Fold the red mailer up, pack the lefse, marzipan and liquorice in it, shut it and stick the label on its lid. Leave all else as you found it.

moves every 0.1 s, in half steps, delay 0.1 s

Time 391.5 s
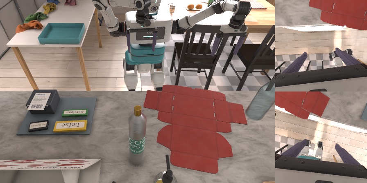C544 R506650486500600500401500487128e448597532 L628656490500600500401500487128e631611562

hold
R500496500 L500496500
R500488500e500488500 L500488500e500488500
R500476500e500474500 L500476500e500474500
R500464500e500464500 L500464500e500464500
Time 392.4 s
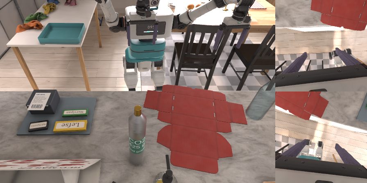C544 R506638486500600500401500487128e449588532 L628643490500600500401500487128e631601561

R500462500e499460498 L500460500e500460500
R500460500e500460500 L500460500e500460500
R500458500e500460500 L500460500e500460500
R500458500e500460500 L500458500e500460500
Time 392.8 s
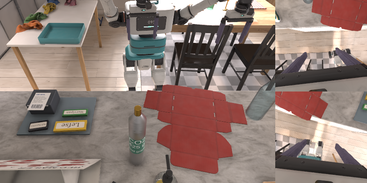C544 R506629486500600500401500487128e449579532 L628634490500600500401500487128e630592561

R500462500e500460500 L500462500e500460500
R500464500e500460500 L500464500e501462502
R500460500e500460500 L500460500e500460500
R500460500e499460498 L500460500e500460500
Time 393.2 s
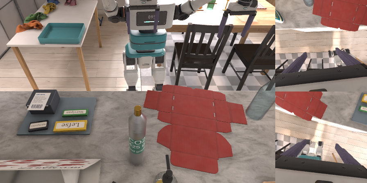C544 R506620486500600500401500487128e449570533 L628626490500600500401500487128e631583561

R500462500e500460500 L500462500e500460500
R500464500e500460500 L500464500e500462500
R500462500e500460500 L500462500e500462500
R500468500e497462499 L500468500e504464502
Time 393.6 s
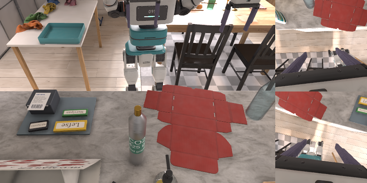C544 R506611486500600500401500487128e449561533 L628617490500600500401500487128e631575561

R500480500e496468498 L500480500e507472503
R500492500 L500492500
hold
hold
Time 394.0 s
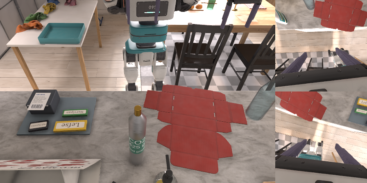C544 R506608486500600500401500487128e448555532 L628614490500600500401500487128e632569562

hold
hold
R500500500
R498504501
R497516502504498502500e493512486
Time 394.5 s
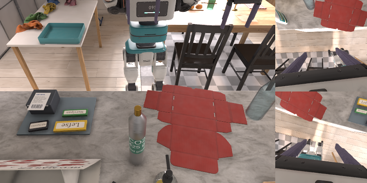C544 R506608486500600500401500487128e448555532 L628613490500600500401500487128e631569562

R493532504508496504500e485524471
R488548508509494506500e478536460
R482558510509492503500e468550452
R480564509509492503500e461562446 L500500500
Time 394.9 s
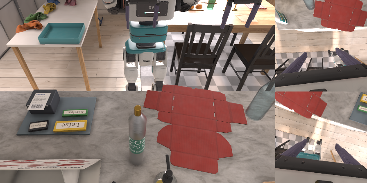C544 R504616488497600505401498483128e446560527 L628613490500600500401500487128e631569562

R478566507507494503500e459572446
R476564504e455580451
R473560499499500498500e453584459
R471552496495502496500e454584468
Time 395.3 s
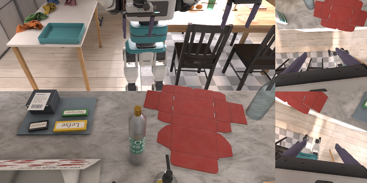C544 R499630489495600509402497479128e436575515 L628613490500600500401500487128e631569562

R471546493492504496500e457578479
R472538490492506496500e462570487
R474530491493508497500e470558491
R479520490493508497500e478544496
